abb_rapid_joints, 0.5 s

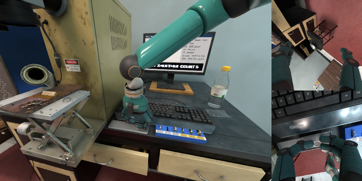R joints 88 58 -103 102 75 -61 -144, 454 -245 767, 8 -14 -99, -84 -54 1, 13, tips 0 -16 129, 12 14 130, -12 16 131. L joints -48 18 -7 98 -14 19 -10, 94 322 613, 82 -8 -57, -41 61 -68, 126, tips 0 75 145, 12 -74 147, -12 -74 147. Torso joints 469. Base. Head -34 23. Camera 184 -52 1056, 76 -52 -39, -57 -82 0
T_ROB_R: MoveAbsJ [88.5,58.1,-103.1,102.3,74.5,-61.4,-143.7], vmax, fine, tool0;
T_ROB_R: g_MoveTo 13.4;
T_ROB_R: Set_thumb [0.0,-15.8,129.2];
T_ROB_R: Set_index [11.5,13.9,129.7];
T_ROB_R: Set_middle [-11.5,15.5,130.8];
T_ROB_L: MoveAbsJ [-48.0,17.6,-6.7,98.1,-14.3,19.3,-10.4], vmax, fine, tool0;
T_ROB_L: g_MoveTo 126.1;
T_ROB_L: Set_thumb [0.0,75.1,145.5];
T_ROB_L: Set_index [11.5,-74.0,146.6];
T_ROB_L: Set_middle [-11.5,-74.0,146.6];
Set_torso [469.4];
Set_base [0.0,0.0,0.0];
Set_head [-34.5,22.9];

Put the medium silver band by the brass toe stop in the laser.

T_ROB_R: MoveAbsJ [89.6,59.2,-102.6,103.6,75.5,-62.5,-143.9], vmax, fine, tool0;
T_ROB_R: g_MoveTo 10.7;
T_ROB_R: Set_thumb [0.0,-14.0,128.1];
T_ROB_R: Set_index [11.5,14.2,129.9];
T_ROB_R: Set_middle [-11.5,13.7,130.1];
Set_base [0.0,0.3,0.0];
